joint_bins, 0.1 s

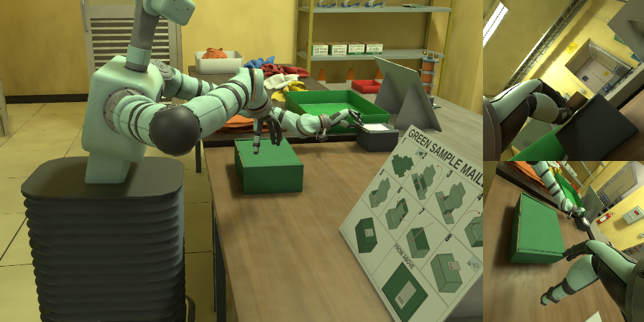R joints 71 91 -38 133 115 -70 34, 441 -190 171, 0 0 -100, 64 76 0, 77, tips 12 -6 104, 18 85 105, 4 84 105. L joints 73 41 -60 51 -46 -40 141, 839 266 88, 88 5 -47, -47 -2 -88, 0, tips 12 -37 103, 17 -44 106, 3 -44 105. Torso joints 143. Base. Camera 298 -1347 564, 6 93 -35, 100 -7 0

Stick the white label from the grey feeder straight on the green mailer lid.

128 128 128 128 128 128 128 244 128 128 128 128 128 128 128 128 128 129 131 130 134 137 129 118 0 128 128 128 128 128 128 128 128 128 128 128 128 128
